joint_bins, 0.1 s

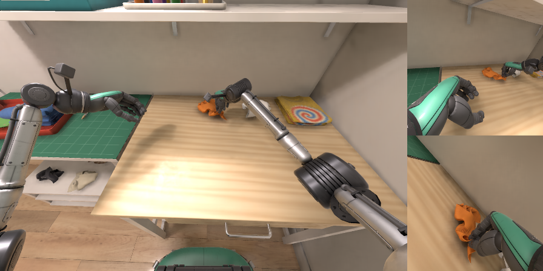R joints 63 15 -42 71 25 -62 19, 714 -74 59, 17 0 -99, 95 26 17, 0, tips 15 37 125, 21 47 125, 5 48 124, -12 47 122, -28 49 109. L joints 30 39 4 108 75 -77 29, 541 223 165, -4 -71 -71, -100 7 0, 36, tips 15 -21 124, 21 -73 125, 4 -72 125, -13 -73 122, -27 -75 109. Torso joints 192. Base. Head 0 36. Camera 169 0 457, 68 0 -73, 0 -100 0

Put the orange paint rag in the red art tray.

128 129 127 130 128 128 129 0 128 128 128 128 128 128 128 128 128 128 128 128 128 128 128 128 128 128 128 128 128 128 96 128 128 128 128 128 128 128 128 128 128 128 128 128 128 128 128 128 128 128 128 128
